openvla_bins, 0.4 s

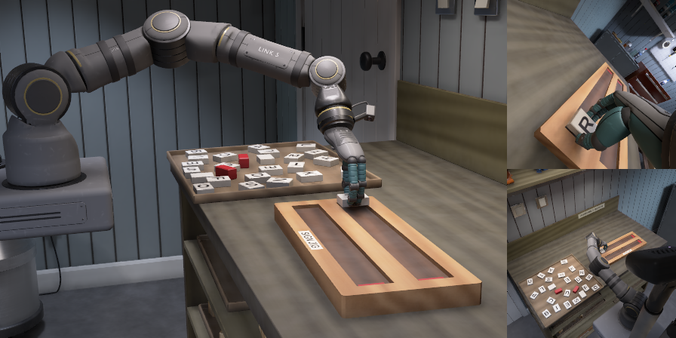R 167 44 1213, 3 97 22, 16 22 -96, 29, tips 12 18 105, 17 59 106, 4 60 106. Base. Camera 369, -3 -97 -23

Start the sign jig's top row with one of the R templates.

128 130 129 128 128 128 100 127 115 130 128 137 130 128 133 129 128 128 128
